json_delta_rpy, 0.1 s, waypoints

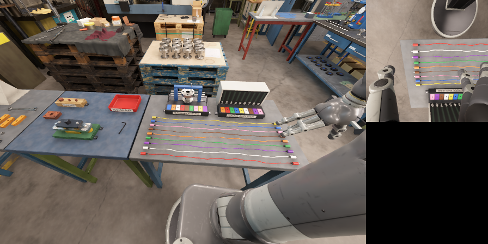R 394 -332 227, 0 0 -100, 0 100 0, 152, tips 0 -93 176, 30 123 158, 0 90 178, -30 123 158. Base. Camera 16 167 677, 63 9 -77, 14 -99 0

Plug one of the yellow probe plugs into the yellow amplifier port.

{"arm": {"position": {"x": 0.2, "y": -0.2, "z": -0.9}, "rotation": {"roll": 0.0, "pitch": 0.0, "yaw": -3.0}, "grip": 0.95, "thumb": {"thumb_x": 0.0, "thumb_y": 10.0, "thumb_z": 0.0}, "index": {"index_x": 0.0, "index_y": 0.9, "index_z": -0.8}, "middle": {"middle_x": 0.0, "middle_y": -10.0, "middle_z": 0.0}, "ring": {"ring_x": 0.0, "ring_y": 0.9, "ring_z": -0.8}}, "base": {"forward": 0.3, "left": 0.0, "turn_left": 0.0}}
